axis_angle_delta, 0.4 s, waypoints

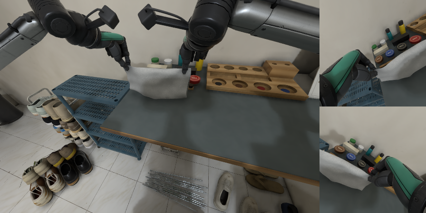R 559 38 134, 23 10 -97, 97 2 24, 0, tips 17 42 125, 18 55 127, 7 45 63, -10 43 56, -22 42 51. L 559 242 134, 23 -11 -97, -97 2 -23, 0, tips 15 -39 125, 17 -53 126, 7 -45 62, -10 -43 56, -22 -42 51. Base. Head 14 30. Camera 192 22 312, 70 21 -69, 24 -97 -6

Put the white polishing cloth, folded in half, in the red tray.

right position: 0.1 -0.6 3.0; rotation: 0.01 -0.99 -0.10 3.8; gripper: 0.0; thumb: 0.0 1.9 -0.8; index: 0.2 -2.3 -1.0; middle: 0.0 0.0 0.0; ring: 0.0 0.0 0.0; little: 0.0 0.0 0.0
left position: 0.3 -0.5 3.2; rotation: -0.04 -0.99 -0.14 3.9; thumb: 0.2 -2.0 -0.8; index: 0.3 2.0 -0.8; middle: 0.0 0.0 0.0; ring: 0.0 0.1 0.0; little: 0.1 0.1 0.1
base: 0.0 0.0 0.1
